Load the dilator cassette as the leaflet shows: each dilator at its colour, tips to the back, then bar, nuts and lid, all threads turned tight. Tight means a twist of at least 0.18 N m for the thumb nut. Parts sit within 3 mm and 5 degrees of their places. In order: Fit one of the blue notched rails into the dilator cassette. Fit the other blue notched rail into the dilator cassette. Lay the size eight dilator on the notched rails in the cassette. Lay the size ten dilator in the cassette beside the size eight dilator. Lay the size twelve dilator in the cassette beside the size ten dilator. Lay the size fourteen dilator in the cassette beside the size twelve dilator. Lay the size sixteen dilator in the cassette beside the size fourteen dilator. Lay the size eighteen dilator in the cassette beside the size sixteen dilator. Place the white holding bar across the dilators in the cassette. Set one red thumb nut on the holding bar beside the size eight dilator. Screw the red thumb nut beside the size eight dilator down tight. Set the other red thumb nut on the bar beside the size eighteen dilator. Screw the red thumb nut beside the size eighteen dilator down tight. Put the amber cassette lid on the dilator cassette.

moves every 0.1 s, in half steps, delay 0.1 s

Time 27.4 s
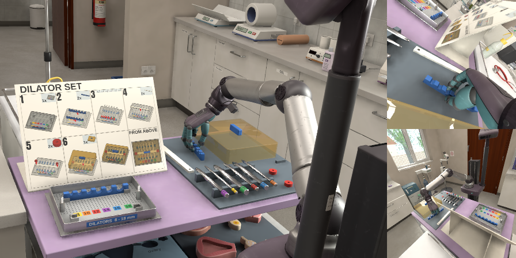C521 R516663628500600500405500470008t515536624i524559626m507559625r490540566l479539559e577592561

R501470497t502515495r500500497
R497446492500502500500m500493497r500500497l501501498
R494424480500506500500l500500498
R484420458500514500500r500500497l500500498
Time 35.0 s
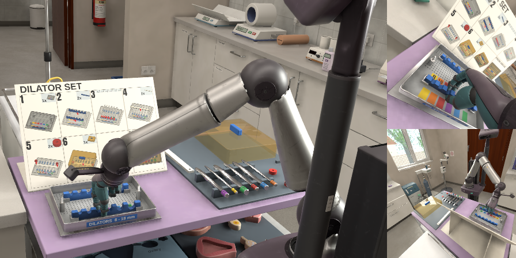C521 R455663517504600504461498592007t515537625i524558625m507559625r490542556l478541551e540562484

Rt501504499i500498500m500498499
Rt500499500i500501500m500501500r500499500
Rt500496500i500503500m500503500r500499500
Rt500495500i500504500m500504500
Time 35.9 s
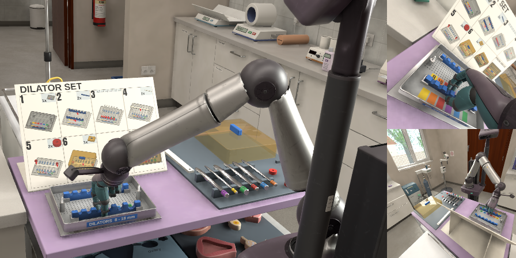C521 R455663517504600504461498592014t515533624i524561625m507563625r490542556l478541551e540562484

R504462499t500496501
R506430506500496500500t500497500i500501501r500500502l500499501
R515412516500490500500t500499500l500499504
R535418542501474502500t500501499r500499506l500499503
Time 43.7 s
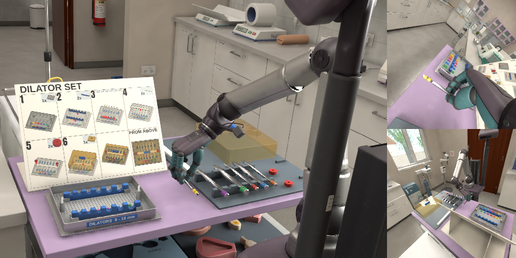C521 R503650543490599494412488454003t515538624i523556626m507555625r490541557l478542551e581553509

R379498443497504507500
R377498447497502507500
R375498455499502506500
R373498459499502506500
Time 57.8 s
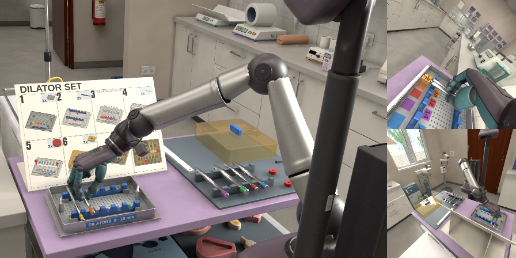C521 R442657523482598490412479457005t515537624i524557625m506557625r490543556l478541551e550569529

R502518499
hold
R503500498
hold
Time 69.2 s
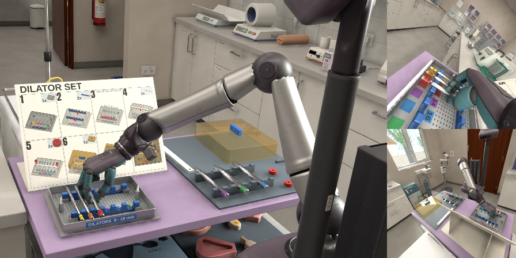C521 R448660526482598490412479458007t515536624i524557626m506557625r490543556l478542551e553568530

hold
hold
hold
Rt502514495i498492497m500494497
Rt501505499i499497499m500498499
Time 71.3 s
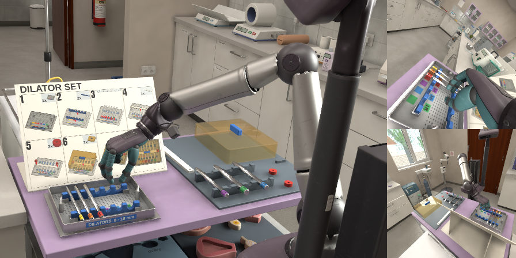C521 R467647535484598492411482457016t515531625i523562626m507562626r490541564l478540556e568559522

R622498552503496493500r500500502
R622498552503498493500l500500502
R620498553503498493500
R620498553503498493500
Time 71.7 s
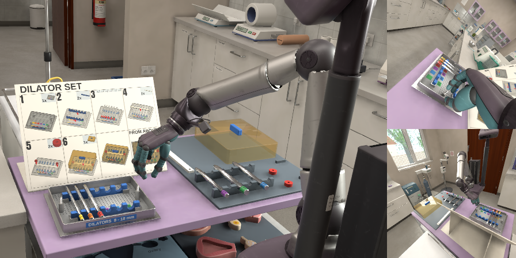C521 R487647544487599494411486456016t515531625i523562626m507562626r490541566l478540558e578555516

R620500553503496493500l500500501
R620500553
R621502550503498493500
R614502547503498493500
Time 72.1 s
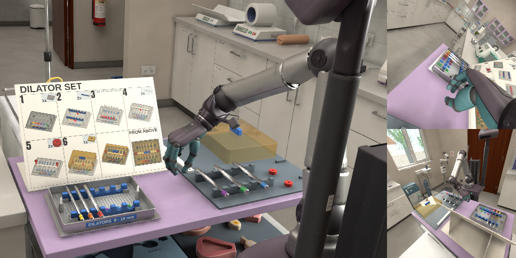C521 R508647553490599495412489454016t515531625i523562626m507562626r490541566l478539559e583554513

R605506544503498493500
R589512538502498496500
R572518530502498496500
R548520519
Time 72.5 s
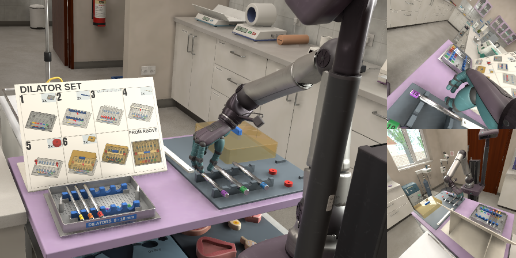C521 R524649560493600497412492453016t515531625i523562626m507562626r490541566l478540559e586554512

R528522510
hold
hold
hold
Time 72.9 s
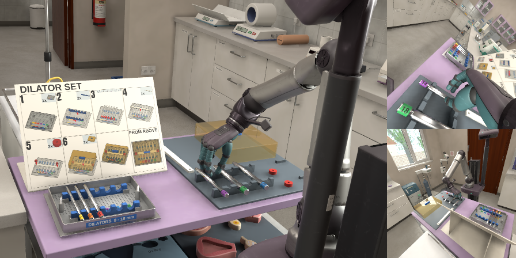C521 R527652562494600497412493453016t515531625i523562626m507562626r490541566l478540559e587554514

hold
hold
hold
R499500498
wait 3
R502510499t500499500i500501500m500502500
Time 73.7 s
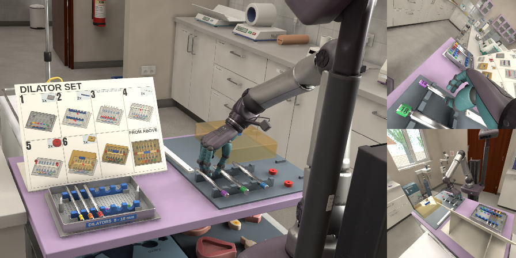C521 R527652562494600497412493453016t515531625i523562626m507562626r490541566l478540559e586554514

R501522497e492504510
R501532497
R502532499t500499500
R502528499
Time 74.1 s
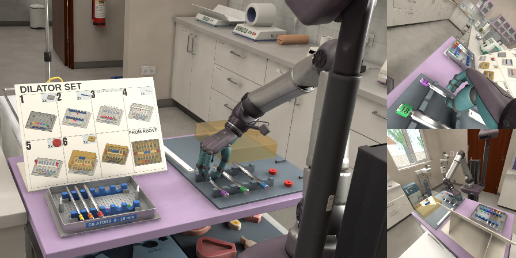C521 R527656562494600497412493453018t515530625i523563626m507564626r490541566l478540559e585555517

R502520499
R502512499
hold
hold
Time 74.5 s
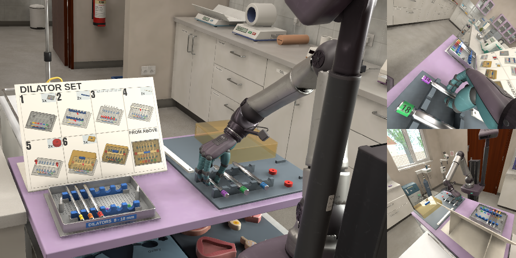C521 R527659562494600497412493453019t515530625i523563626m507564626r490541566l478540559e585556519

hold
Rt500506500i500493500m500494500
hold
Rt500506499i500493499m500494499
Rt500501499i500498499m500496499
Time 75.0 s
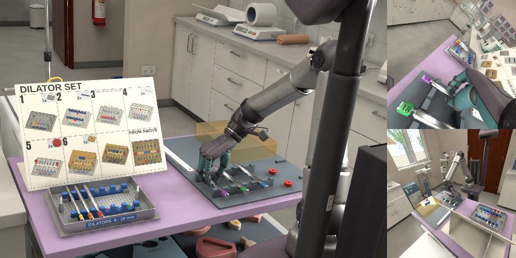C521 R527659562494600497412493453011t515533625i524559626m507559626r490541566l478540559e585556518

Rt501509497i499494498m499495498
Rt502517495i498491497m499493497r500500497l501500498
R502496499t502523492i498488496m499491495
R502482499r500500497l501501497
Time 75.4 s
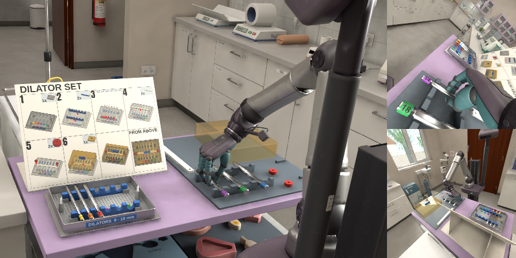C521 R527659562494600497412493453009t515534624i524558626m506558626r490541564l479540558e585556519

R501464497t502521492m500490495r500500497
R490442492l501500498
R473430484r500500497l500500498
R441440472498500504500
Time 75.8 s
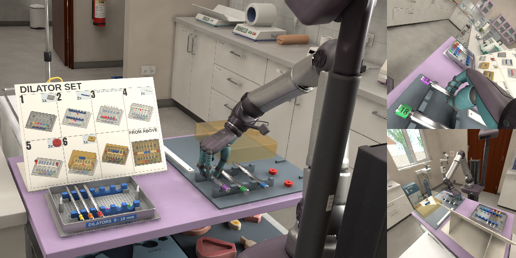C521 R525651561494600497412493453008t515534624i524557626m507558625r490541561l479540555e585554514

R413460459496502505500r500501497l500500498
R393482450497502507500
R387492447497502507500r500501497l500501498
R386496446497502507500
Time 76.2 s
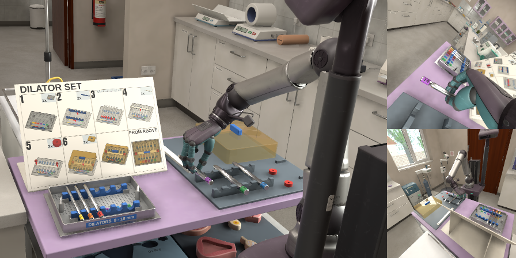C521 R508647553491599495412490454008t515534624i524557626m507558625r490541558l479540553e582554512

R387498447497502507500
R387498447497502507500t503521493r500501499l500501499
R387498447497502507500
R387496447497502507500
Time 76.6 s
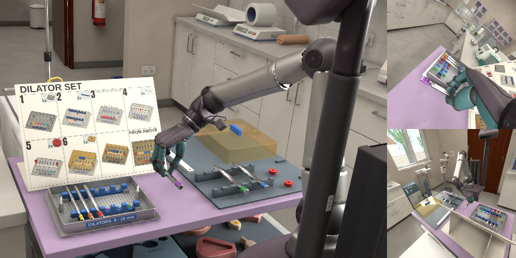C521 R488647544488599493412486455009t515534625i524557626m507558625r490542556l478542551e577555516

R387496447497502507500
R388498446498502508500
R390500448498502508500
R396502451497502507500
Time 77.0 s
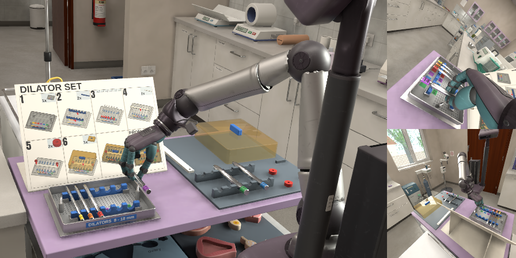C521 R471647536485599492412483456008t515534625i524557626m507558625r490542556l478542551e571558520

R407504456497502507500
R433518467
R458530480
R483536492
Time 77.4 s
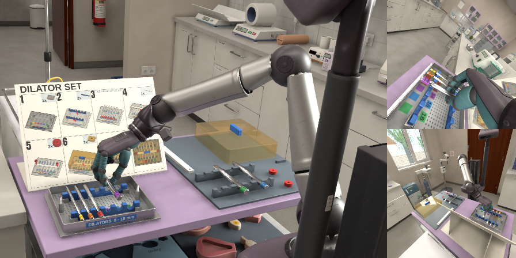C521 R455650529482598490412480457008t515534625i524557626m507558625r490542556l478542551e561563525

R496530498
R502518499
hold
Rt504521492m498491496
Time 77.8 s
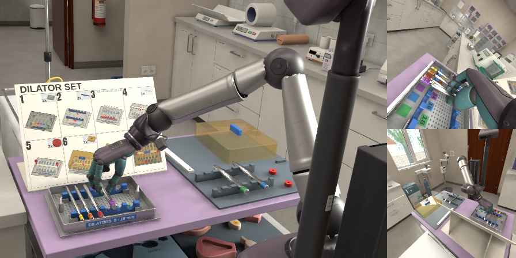C521 R454654529482598491412480457009t515534625i524557626m507558625r490542556l478542551e559564527

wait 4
R504498499
hold
hold
R504496499
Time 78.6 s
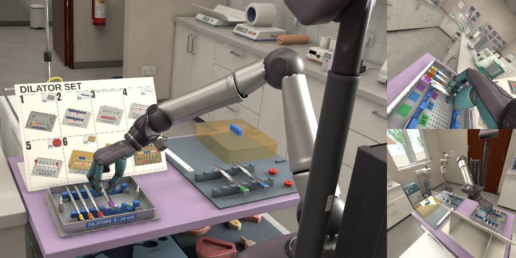C521 R454654529482598491412480457009t515535625i524558626m506558625r490542556l478542551e559564528

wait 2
R502504499500502500500
R500510500
R502514499497502499500
R502514499
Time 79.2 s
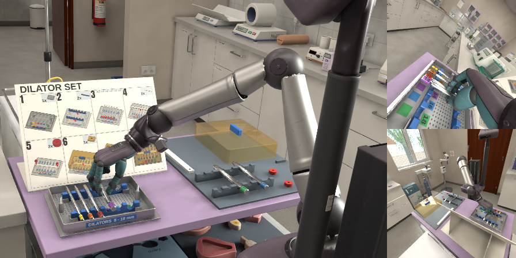C521 R454656529482598490412480458009t515535625i524558626m506558625r490542556l478542551e559565528

R502516499
R502520499
R502520499
R504516499t503521492i497488495m500491496
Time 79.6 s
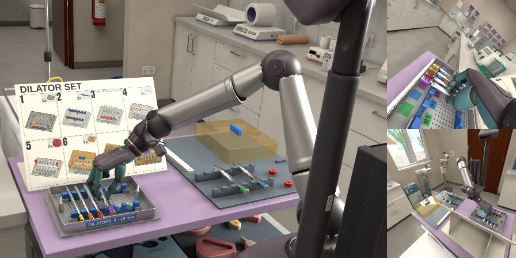C521 R454659529482598490412479458009t515535625i524558626m506558625r490542556l478542551e558567530

hold
R503502501
hold
R502498499
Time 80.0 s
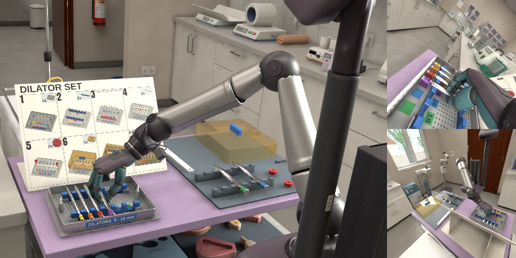C521 R454661529482598490412479458008t515535625i523558626m506558625r490542556l478542551e558567531

hold
Rt502516494i499491496m500494497
Rt501506498i500497499m500498499
R504498499t500499500i500501500m500501500
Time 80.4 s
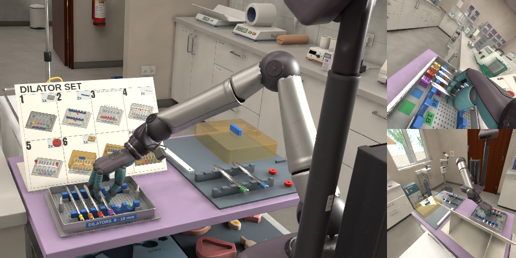C521 R454661529482598490412479458009t515534624i524558626m506558625r490542556l478542551e558567531

Rt500497500i499503500m500503500
Rt500496500i500504500m500505500
Ri500503500
R502500499i500502500
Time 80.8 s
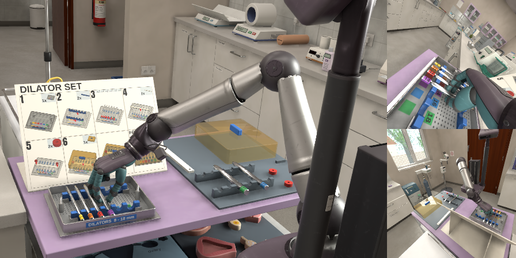C521 R454660529482598490412479458017t515530625i524562626m506561625r490542556l478542551e558567531

Rm500503501
R502496499m500503501
R502480499m500504501
R504460499e507482474
